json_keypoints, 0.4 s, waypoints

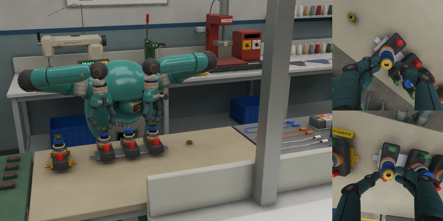R 453 -162 140, 1 0 -100, -25 97 0, 32, tips 0 -25 146, 12 24 146, -12 24 146. L 455 48 140, 1 0 -100, 68 -73 1, 32, tips 0 25 145, 12 -24 147, -12 -24 147. Base. Camera 1867 -319 688, -90 28 -33, 30 96 -1
{"right": {"points": [452.5, -162.7, 259.7, 459.7, -187.5, 139.6, 446.7, -136.9, 139.7], "thumb": [0.0, -25.3, 145.6], "index": [11.5, 24.1, 146.4], "middle": [-11.5, 24.1, 146.4]}, "left": {"points": [453.9, 48.3, 259.8, 472.9, 28.8, 140.1, 437.2, 66.9, 139.6], "thumb": [0.0, 24.9, 145.2], "index": [11.5, -24.3, 146.7], "middle": [-11.5, -24.5, 147.0]}, "base": [0.0, 0.0, 0.000]}

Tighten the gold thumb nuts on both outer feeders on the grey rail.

{"right": {"points": [454.9, -162.0, 259.6, 478.7, -172.0, 139.5, 431.0, -150.6, 139.7], "thumb": [0.0, -25.3, 145.7], "index": [11.5, 24.2, 146.4], "middle": [-11.5, 23.8, 146.3]}, "left": {"points": [455.1, 50.4, 259.6, 482.1, 51.8, 139.8, 430.3, 47.7, 139.4], "thumb": [0.0, 25.0, 145.1], "index": [11.5, -23.6, 146.6], "middle": [-11.5, -24.6, 147.0]}, "base": [0.0, -0.1, 0.000]}
